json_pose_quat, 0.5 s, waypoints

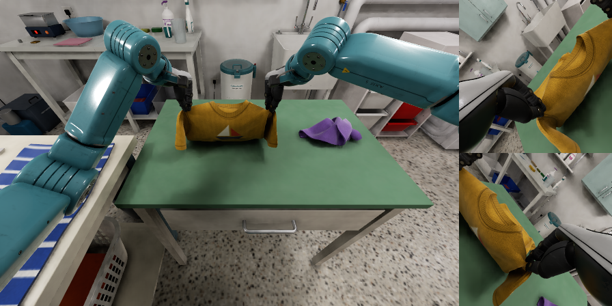R 648 -123 1003, 8 0 -100, 96 26 8, 0, tips 15 40 124, 22 50 126, 4 47 125. L 647 129 1003, 9 0 -100, -96 25 -8, 0, tips 13 -43 124, 22 -46 124, 3 -51 125. Base. Head 0 46. Camera 183 0 1282, 70 0 -72, 0 -100 0
{"right": {"position": [0.648, -0.123, 1.003], "rotation": [0.033, 0.606, 0.794, 0.026], "gripper": 0.000, "thumb": [0.015, 0.040, 0.124], "index": [0.022, 0.050, 0.126], "middle": [0.004, 0.047, 0.125]}, "left": {"position": [0.647, 0.129, 1.003], "rotation": [0.035, -0.610, 0.791, -0.026], "gripper": 0.000, "thumb": [0.013, -0.043, 0.124], "index": [0.022, -0.046, 0.124], "middle": [0.003, -0.051, 0.125]}, "base": [0.000, 0.000, 0.000], "head": [0.001, 0.798]}

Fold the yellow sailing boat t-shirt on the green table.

{"right": {"position": [0.641, -0.123, 0.998], "rotation": [0.046, 0.553, 0.831, -0.033], "thumb": [0.019, 0.069, 0.110], "index": [0.019, 0.030, 0.116], "middle": [0.005, 0.040, 0.120]}, "left": {"position": [0.640, 0.129, 0.997], "rotation": [0.046, -0.551, 0.833, 0.034], "thumb": [0.019, -0.071, 0.110], "index": [0.018, -0.030, 0.116], "middle": [0.005, -0.041, 0.120]}}
